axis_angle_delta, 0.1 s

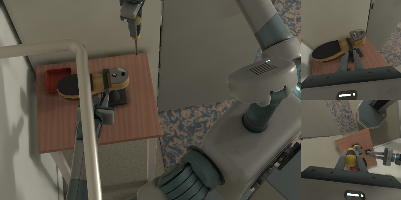R 586 -51 417, 1 -1 -100, -45 89 -1, 31. L 573 135 172, 52 -61 -60, -76 -65 0, 18. Base. Camera -95 530 1586, 34 -33 -88, -68 -73 1

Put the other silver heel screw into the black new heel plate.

right position: 0.0 0.0 0.1; rotation: 0.99 0.10 0.03 0.1; gripper: 0.0
left position: 2.1 -5.6 4.3; rotation: -0.02 -0.02 -1.00 9.5
base: 0.0 0.0 0.0
